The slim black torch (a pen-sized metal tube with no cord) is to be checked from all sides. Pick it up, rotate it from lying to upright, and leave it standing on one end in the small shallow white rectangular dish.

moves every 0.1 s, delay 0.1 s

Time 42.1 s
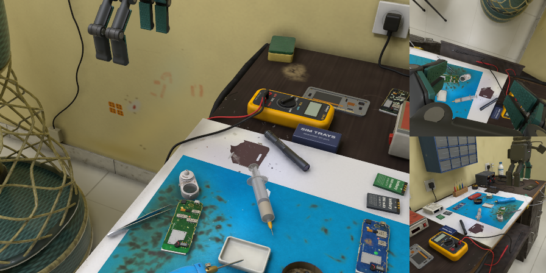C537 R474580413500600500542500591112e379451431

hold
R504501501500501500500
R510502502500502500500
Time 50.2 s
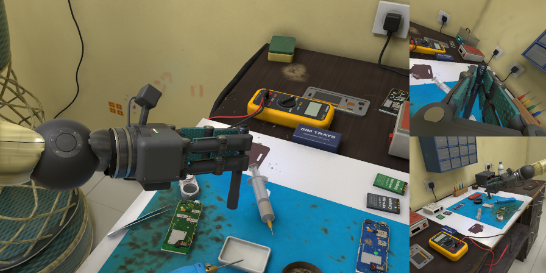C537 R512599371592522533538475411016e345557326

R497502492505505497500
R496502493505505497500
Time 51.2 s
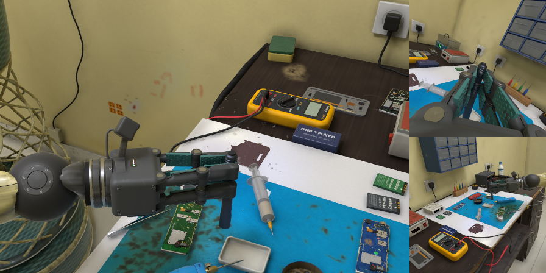C537 R508603362598507518518492402016e333598328

R497507495506506497500e495537512
R498507496504505497500e497529510
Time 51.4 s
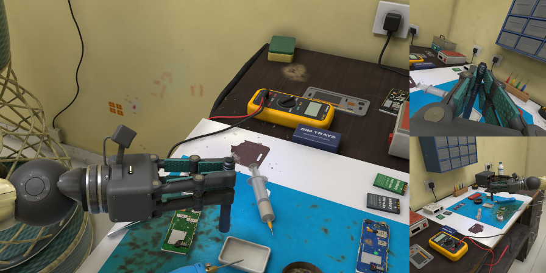C537 R507605360599503514514496401016e332607331

R499504499502503498500e498519507
R500501500501501499500
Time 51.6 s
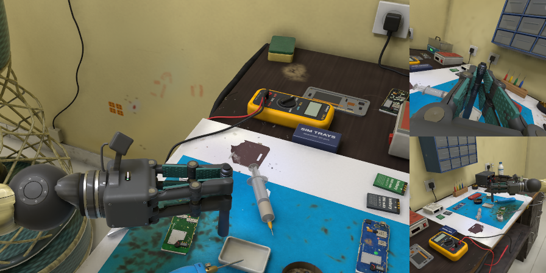C537 R506606359600501510510499400016e331613333

hold
hold
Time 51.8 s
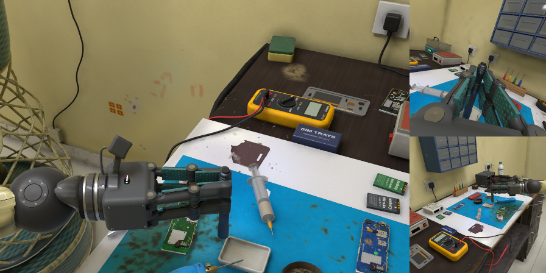C537 R506607359600500509509500400016e330615333

R500500501
hold
hold
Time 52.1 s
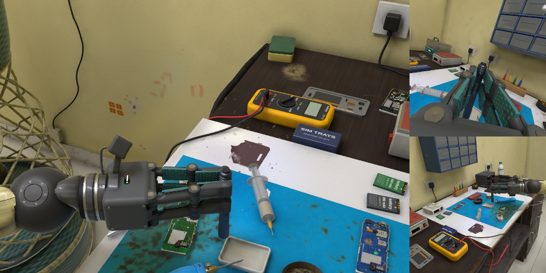C537 R506607359600500509509500400016e330615334

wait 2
R506500500
R512502498
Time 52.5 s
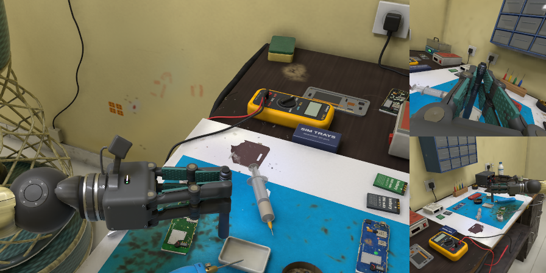C537 R507607359600500509509500400016e330615333

R517506497
R518511495
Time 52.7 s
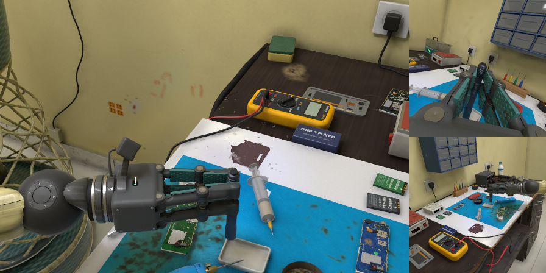C537 R510607358600500509509500400016e333615334

R513513497
R506513498
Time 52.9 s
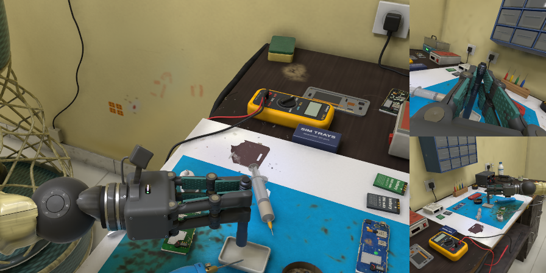C537 R514610357600500509509500400016e337616335

R502510500
R501507501
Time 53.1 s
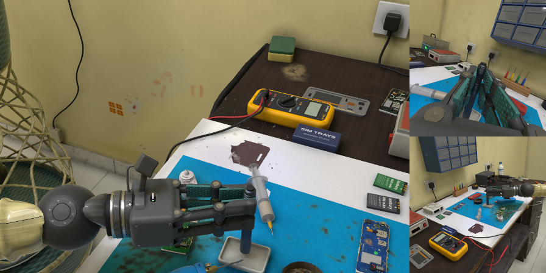C537 R515613357600500509509500400016e338618336

R500505501
R499503501
